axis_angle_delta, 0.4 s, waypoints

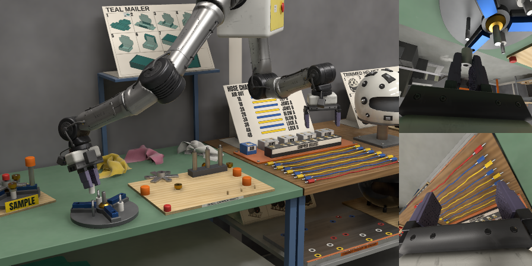R -253 0 222, -4 -4 -100, 96 26 -5, 94. L 374 529 124, -35 16 -92, -46 -89 2, 16. Base. Camera -420 1914 672, 30 -92 -25, -95 -30 -2

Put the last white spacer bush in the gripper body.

right position: 0.0 0.0 0.0; rotation: -0.45 0.89 0.01 0.1
left position: 0.0 0.0 -2.0; rotation: 0.83 0.47 -0.30 1.7; gripper: 0.0
base: 0.0 0.0 0.0
